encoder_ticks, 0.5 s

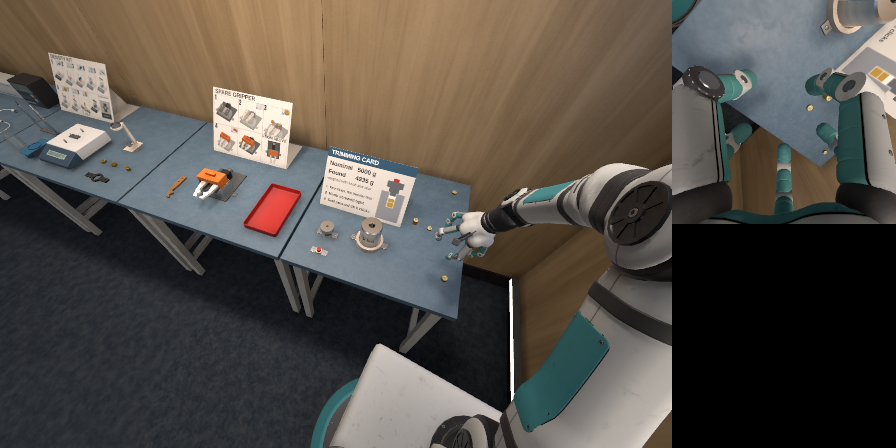R joints -5 28 111 32 36 -25, 582 128 206, 12 32 -94, 99 7 14, 85, tips 0 -56 147, 46 -15 147, 28 39 147, -28 39 147, -45 -15 147. Torso joints 747. Base. Camera 7 224 905, 52 29 -80, 49 -87 0
1986,2372,3313,2409,2455,1760,85,0,-56,147,46,-15,147,28,39,147,-28,39,147,-45,-15,147,747,0,0,2048

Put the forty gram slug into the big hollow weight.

1949,2466,3277,2180,2418,1773,65,0,-43,145,34,-12,144,21,29,144,-21,29,144,-35,-12,144,747,0,0,2048
